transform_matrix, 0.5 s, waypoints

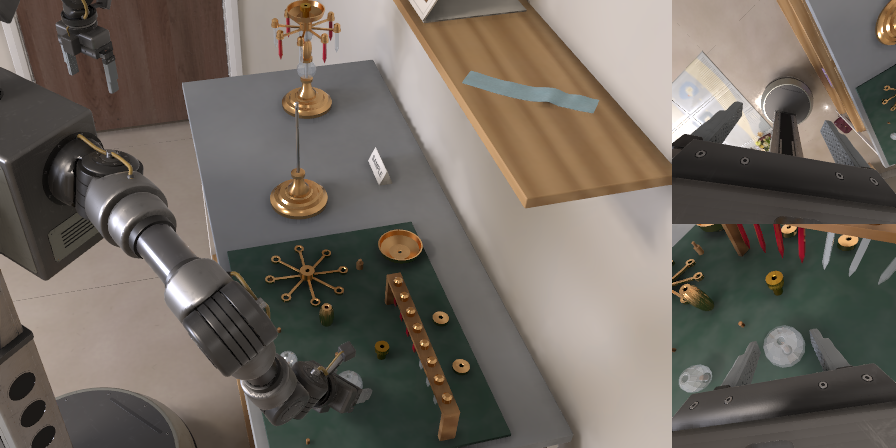R 229 -636 37, 72 -1 -70, -2 -100 0, 70. L 368 120 364, 0 0 -100, 0 -100 0, 110. Base. Camera -570 -1138 1312, 61 41 -68, 57 -82 1
right matrix: 0.697 -0.019 0.716 0.229 -0.014 -1.000 -0.013 -0.636 0.717 -0.001 -0.698 0.037; gripper: 0.070
left matrix: 1.000 0.001 0.000 0.368 0.001 -1.000 -0.001 0.120 0.000 0.001 -1.000 0.364; gripper: 0.110
base: 0.000 0.000 0.000

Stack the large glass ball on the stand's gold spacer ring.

right matrix: 0.698 -0.020 0.716 0.229 -0.015 -1.000 -0.013 -0.636 0.716 -0.001 -0.698 0.037; gripper: 0.043
